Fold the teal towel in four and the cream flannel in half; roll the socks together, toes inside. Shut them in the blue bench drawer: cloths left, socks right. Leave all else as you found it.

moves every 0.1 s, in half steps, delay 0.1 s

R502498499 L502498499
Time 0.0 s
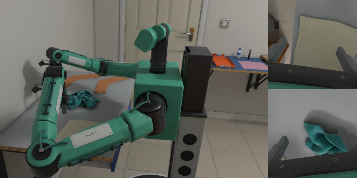C524 R394655582500600500508500600110e455638640 L423649489499600499508501600110e436634407

R502496499 L502496499
R503486501e499490498 L502488499e500490500
R503474501e499476498 L503476501e500478500
R503464501e499464498 L503464501e500466500
R502456499e498460497 L503454501e499460503
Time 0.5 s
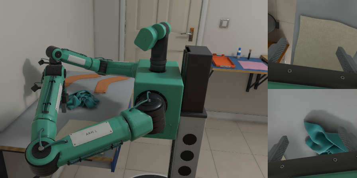C524 R394652582501600500508500600110e455635640 L423646489499600499508501600110e436631407

R502446499e497454495 L502446499e499452503
R502440499e495450496 L502442499e498450504
R503450501e496454498 L502450499e498456501
R503462501e499464498 L503462501e498466501
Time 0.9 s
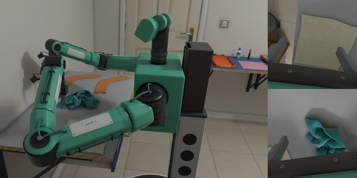C524 R394642582500600500508500600110e455626639 L423636489499600499508501600110e436621407

R502466499e499468498 L503466501e500468500
R502466499e498468497 L503466501e500468500
R502464499e498466497 L502464499e500468500
R503462501e499464498 L502464499e500468500
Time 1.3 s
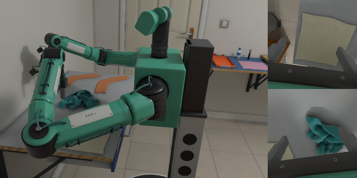C524 R394635582501600500508500600110e455618639 L423628489499600499508501600110e436614407

R503462501e499464498 L502464499e500468500
R503464501e499466498 L503464501e500466500
R502462499e498466497 L503462501e500466500
R502460499e498464497 L503462501e500464500
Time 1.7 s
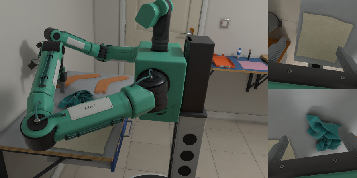C524 R394627582501600500508500600110e455611639 L423621489499600499508501600110e436607407

R502462499e498464497 L503462498e500466500
R503464501e499466498 L502464499e500466500
R503464501e499466498 L502464499e501468502
R502458499e498460497 L503458501e499462503
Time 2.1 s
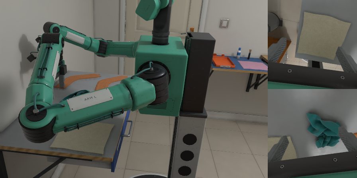C524 R394620582501600500508500600110e455603639 L423613489499600499508501600110e436599407

R503456498e498458497 L503456501e500460500
R503456498e498458497 L503456501e500458500
R503458501e499458498 L502458499e500460500
R503464501e499462498 L502464499e502464499
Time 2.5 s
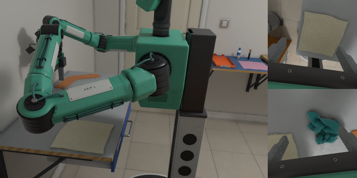C524 R394611582501600500508500600110e455595639 L423605489499600499508501600110e436590407

R503474501e502472499 L502476499e502474499
R502486499e499484498 L503486501e502486499
hold
L502498499
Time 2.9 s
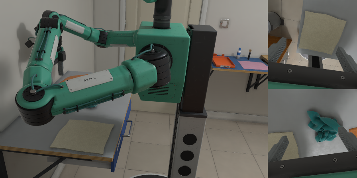C524 R394606582500600500508500600110e455588640 L423600489499600499508501600110e436584407

hold
hold
hold
B498496500
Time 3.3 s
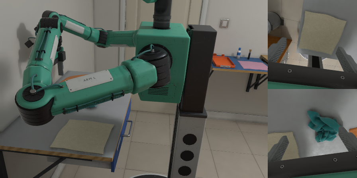C524 R394606582501600500508500600110e455588640 L423600489499600499508501600110e436584407

B492486499
B485474497
B479462496
B474453495
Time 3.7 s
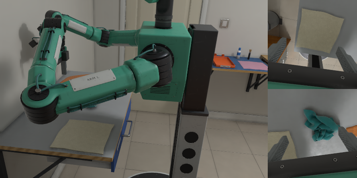C524 R398606588501600501509499600110e459588645 L427600496500600500508500600110e439584412

B470447495
B469445494
B470445494
B471448495
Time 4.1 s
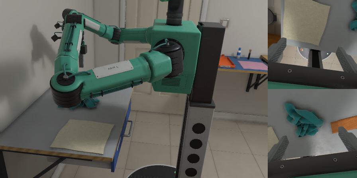C524 R414606613500600500510500599110e474588666 L441599520499600499510501600110e451584434

B475456496
B480465496
B487476497
B494489498
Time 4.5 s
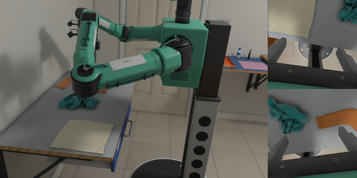C524 R427606631500600500511500599110e488588685 L453599538499600499511501599110e462584453

hold
hold
hold
hold
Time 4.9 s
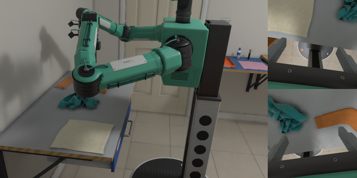C524 R427606632501600500512499599110e490588688 L452600538500600500511500599110e464585456

hold
hold
hold
hold
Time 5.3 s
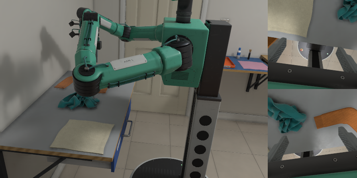C524 R428606633500600500512500599110e491588688 L453600539499600499511501599110e463584456

hold
hold
R517516496500490500495e509498511 L472518509500530500495e498480497
R530532492500478500490e518494524 L440540519500560500490e498460497
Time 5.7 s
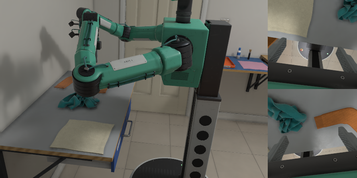C524 R428606632500600500511500599110e491588688 L453600539499600500513501599110e463584456

R538542492500472500500e523492528 L422550521500574500500e494450502
R538540492500472500495e522490526 L421550522501576502495e491452508
R539542490500472500500e521488524 L421548522501576502500e487476521
R538540489500474500495e520488523 L424548522501576502495e483504533
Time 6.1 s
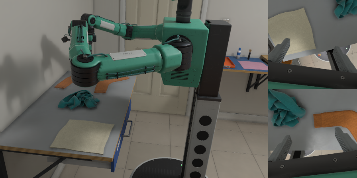C524 R435615630500600501492499600095e495587694 L437610544500600499561501579095e462575456

R537540490498474501500e519500518 L424550522501578502500e482520538
R537540490498474501500 L424550522501576502500e483518543
R538542492500472500500 L422552524501576502500
R538542489500472500500 L424550522501576502500
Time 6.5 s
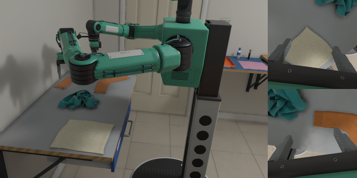C524 R442624628500600500473500596090e500587698 L420621548500600500593500536090e459577464

R537540490500474500500 L425550521501576502500
R537540490500474500500 L424550522501576502500
R537540490500474500500 L424548522501576502500
R538542489499472498500 L424550522499576503500
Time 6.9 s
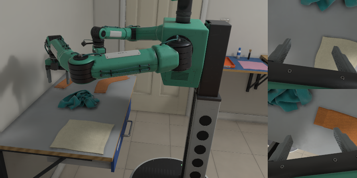C524 R450633626500600500454500589090e503591700 L404631553501600500598499482090e456581475

R537542490500472500500 L425550521499576503500e486510579
R535538491500476500500 L430546521501570502500
R524522493500484500500 L456528513502544503500
L486512504501518502500
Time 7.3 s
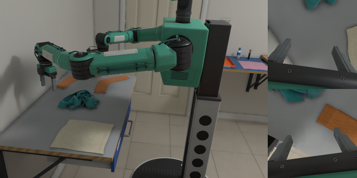C524 R457642625500600500439500579090e506594702 L388641558501600500577499436090e453583489

hold
hold
hold
hold
L503496501
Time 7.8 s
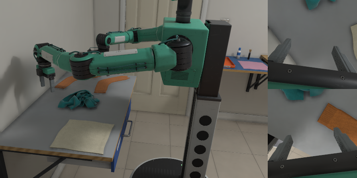C524 R457642624500600500438500578090e507595702 L388642558500600500575500434090e453584492

hold
hold
hold
R491512494501488502490 L511512509500468500490
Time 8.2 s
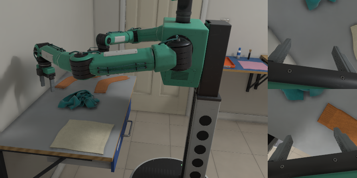C524 R457642624500600500438500578090e507595702 L388642558500600500575500434090e453584492

R481526489501476502479 L519526518499434498479
R474534486502472503500 L524536525501420497500
R472534487502472503490 L524534525501418497490e500522522
R474534486502470503500 L523532523501418497500e501516519
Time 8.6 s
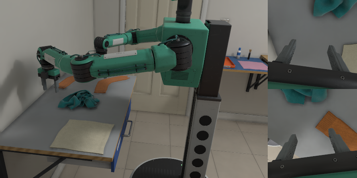C524 R453648623499600501426498567060e505597699 L391647563501600501596499473060e454587493

R474532486502470503489 L524532525499420496489
R475532488502472503500 L524534525499418496500
R474532486501472504490 L522532526501420497490
R474532486502472503500 L521534524501420497500
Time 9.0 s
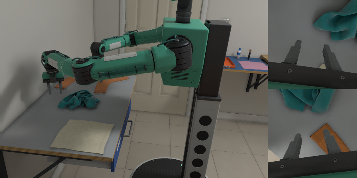C524 R447655620497600502414496550039e501599696 L395655568503600501595496531039e454591496

R477530487502472503500 L521530524501424497500
R486518493501482502500 L514518514501450497500
hold
L503498498
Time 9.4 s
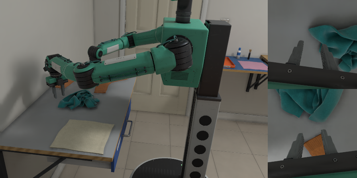C524 R442660619495600502407495536038e499601693 L398660572504600503573495568038e455597499

hold
R501498497
hold
hold
